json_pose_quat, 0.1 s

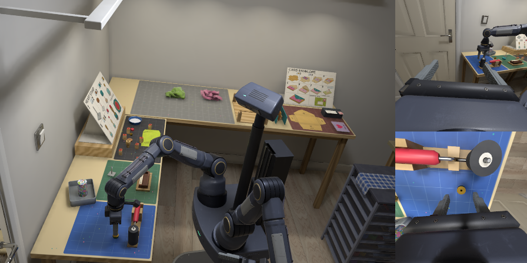R 572 64 66, 0 0 -100, 8 100 0, 56. L 254 474 257, 88 -47 -7, -48 -88 -4, 110. Base. Camera 637 1183 1285, -27 -81 -53, -96 24 12
{"right": {"position": [0.572, 0.064, 0.066], "rotation": [0.001, 0.041, 0.999, -0.001], "gripper": 0.056}, "left": {"position": [0.254, 0.474, 0.257], "rotation": [0.153, 0.705, -0.195, 0.664], "gripper": 0.110}, "base": [0.000, 0.000, 0.000]}

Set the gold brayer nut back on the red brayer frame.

{"right": {"position": [0.572, 0.064, 0.062], "rotation": [0.002, 0.039, 0.999, -0.002]}, "left": {"position": [0.254, 0.475, 0.257], "rotation": [0.153, 0.705, -0.195, 0.665]}}
